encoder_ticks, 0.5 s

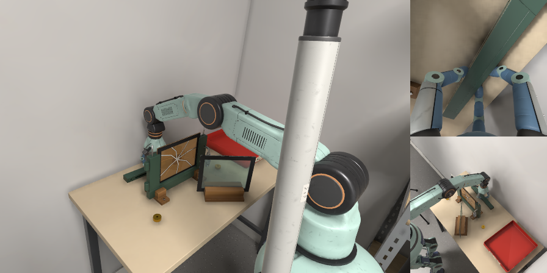R joints -16 71 40 -2 62 1, 642 193 777, -1 0 -100, 96 27 -1, 41, tips 0 -29 146, 24 15 146, -24 15 146. Torso joints 274. Base. Camera -271 521 1450, 75 -47 -46, -48 -87 11
1867,2850,2505,2022,2753,2064,41,0,-29,146,24,15,146,-24,15,146,274,0,0,2048

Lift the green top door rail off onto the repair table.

1866,2795,2550,2022,2763,2064,14,0,-16,142,11,7,140,-12,7,141,274,0,0,2048
